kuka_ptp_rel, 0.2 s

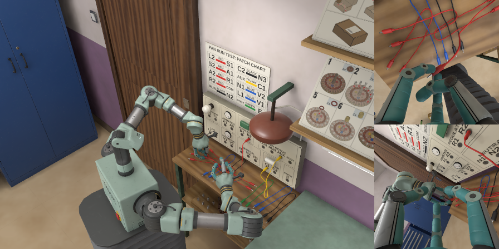R joints 87 40 -125 115 -71 -50 -9, 506 -1 217, 44 89 14, 6 13 -99, 39, tips 0 -28 147, 24 14 147, -24 14 146. L joints 112 36 -124 107 -101 66 -24, 515 171 125, 14 -12 -98, 31 -94 16, 18, tips 0 -28 101, 12 -5 145, -10 -3 145. Torso joints 346. Base. Camera -242 -1092 1551, 36 69 -63, 85 -51 -7

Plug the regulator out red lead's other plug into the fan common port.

R: PTP_REL {A1 -0.23, A2 -0.71, A3 0.41, A4 -0.31, A5 0.74, A6 0.10, A7 -0.61}
L: PTP_REL {A1 1.42, A2 -1.68, A3 2.11, A4 -0.19, A5 0.95, A6 -0.99, A7 -11.70}
L: GRIP(3.0)
